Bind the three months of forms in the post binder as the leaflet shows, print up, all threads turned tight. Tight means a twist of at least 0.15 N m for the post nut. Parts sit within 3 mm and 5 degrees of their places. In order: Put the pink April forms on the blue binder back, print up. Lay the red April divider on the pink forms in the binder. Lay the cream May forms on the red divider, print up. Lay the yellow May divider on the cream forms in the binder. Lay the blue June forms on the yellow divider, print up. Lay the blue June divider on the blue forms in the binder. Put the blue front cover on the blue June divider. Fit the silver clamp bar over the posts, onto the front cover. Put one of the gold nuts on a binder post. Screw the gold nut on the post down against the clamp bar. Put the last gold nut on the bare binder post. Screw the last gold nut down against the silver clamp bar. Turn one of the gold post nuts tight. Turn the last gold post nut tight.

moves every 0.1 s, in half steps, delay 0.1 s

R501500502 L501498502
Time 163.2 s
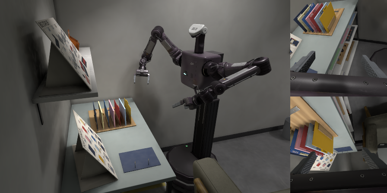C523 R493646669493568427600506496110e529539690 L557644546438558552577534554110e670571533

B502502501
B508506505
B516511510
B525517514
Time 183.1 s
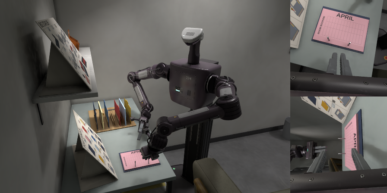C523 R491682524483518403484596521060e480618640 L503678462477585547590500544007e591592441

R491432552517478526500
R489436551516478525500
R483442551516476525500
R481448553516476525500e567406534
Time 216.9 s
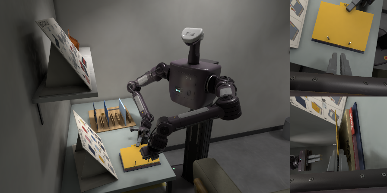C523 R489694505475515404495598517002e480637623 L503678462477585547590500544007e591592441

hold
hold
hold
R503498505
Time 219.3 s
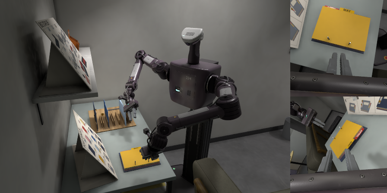C523 R480663543518546413427565519030e495584657 L503678462477585547590500544007e591592441

R469464578511474526500
R468472580511474526500
R470480581512476524500
R471484579514476525500
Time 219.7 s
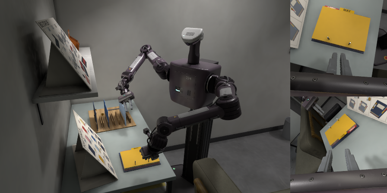C523 R473656561524557421413548508030e506573660 L503678462477585547590500544007e591592441

R473488580513476527500
R473494578511476526500
R473498578514476525500
R473500578514476525500
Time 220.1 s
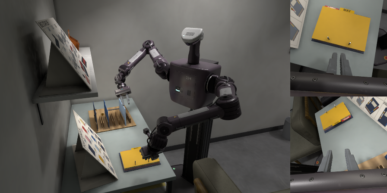C523 R466654578525569432405530496030e511564659 L503678462477585547590500544007e591592441

R475502580513476527500
R475504580513476527500
R473506578513476527500
R474518574512478524500
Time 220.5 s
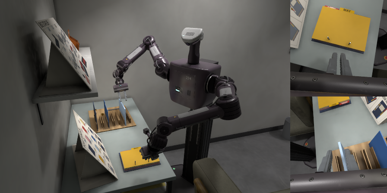C523 R460655596521580444403512480030e512555654 L503678462477585547590500544007e591592441

R477536571512480522500
R483552551508484517500
R494562521
R501556504501500502500
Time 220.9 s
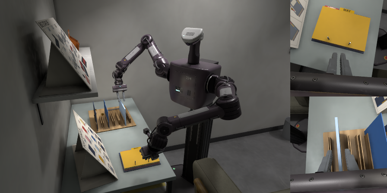C523 R455664609517586452405500468030e508552650 L503678462477585547590500544007e591592441

R504538499
R504520499
hold
hold
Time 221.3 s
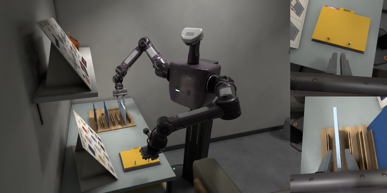C523 R455672609516586452405500468030e503557651 L503678462477585547590500544007e591592441

hold
R502498501500500500470
hold
hold
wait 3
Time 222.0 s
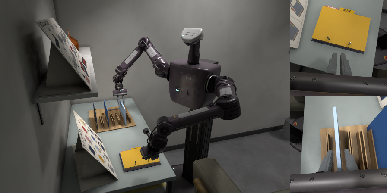C523 R455672609516586452405500468020e503557651 L503678462477585547590500544007e591592441

hold
hold
R504494499
R504486499496500499500
R503464497490500497500
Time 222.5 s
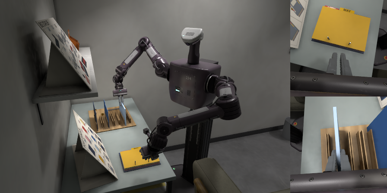C523 R455671609516586452405500468008e503557651 L503678462477585547590500544007e591592441

R504438495483500495500
R510418480476500491500
R516410459470502487500
R521426435472508481500
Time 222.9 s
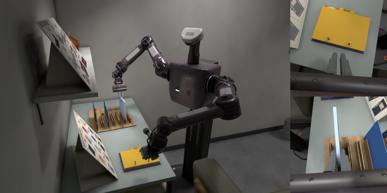C523 R456657606521577440405501468008e509555652 L503678462477585547590500544007e591592441

R524458417480514475500
R525486405487518471500
R524502403492520471500
R524510403494522471500
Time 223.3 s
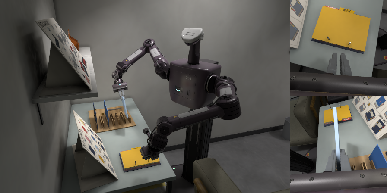C523 R460650587526564427404515478008e512561658 L503678462477585547590500544007e591592441

R523512405494522471500
R525514407494522471500
R524518409494522471500
R525518414494522471500
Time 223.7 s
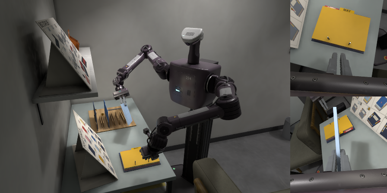C523 R465654566527554420407536493008e507573661 L503678462477585547590500544007e591592441

R526518418492522471500
R526520424492522471500
R527522429492522471500
R526522433491522472500
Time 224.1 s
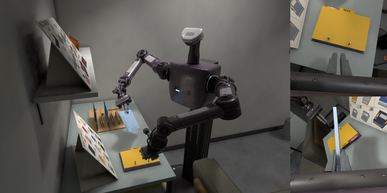C523 R470658548524544413417556505008e499583659 L503678462477585547590500544007e591592441

R527522435489522472500
R529524437489524472500
R527526441489524474500
R528526446489522474500
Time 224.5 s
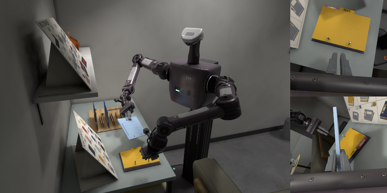C523 R475664533516532407433573514008e490591655 L503678462477585547590500544007e591592441

R529528450489522474500
R528528452489524474500
R528528454489524474500
R530528455487522473500
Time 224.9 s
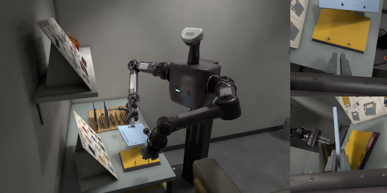C523 R481670521505522403452586517008e481601646 L503678462477585547590500544007e591592441

R529530456487522473500
R527530458489522474500
R524532459489522474500
R522534461487522473500
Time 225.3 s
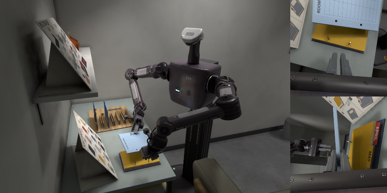C523 R486677511492513401474595515008e476616635 L503678462477585547590500544007e591592441

R519536462487522473500
R515534469490520476500
R508532479493514481500
R503526490495508490500
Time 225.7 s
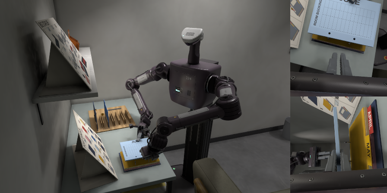C523 R489685504478509403494599510008e477632624 L503678462477585547590500544007e591592441

R502514499
R502506501500500500500
hold
hold
